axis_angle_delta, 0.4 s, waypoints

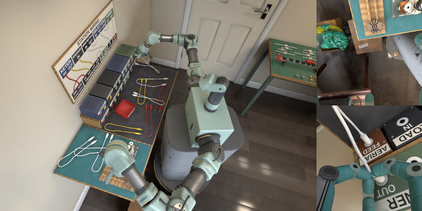R 396 -704 121, 45 -18 -88, 89 16 42, 2, tips 0 -4 134, 13 4 132, -9 3 132. L 457 281 311, 0 0 -100, 0 -100 0, 142, tips 0 82 147, 71 -41 147, -71 -41 147. Base. Camera 359 513 1190, -7 -56 -83, -100 6 5

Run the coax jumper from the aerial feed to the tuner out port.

right position: 0.1 0.3 0.0; rotation: 0.81 -0.41 0.42 1.2; gripper: 2.0; thumb: 0.0 -1.6 0.0; index: 0.4 0.6 0.1; middle: -0.9 0.6 0.2
left position: 0.2 -0.1 -0.1; rotation: -0.75 0.66 0.07 0.1
base: 0.0 0.0 0.1
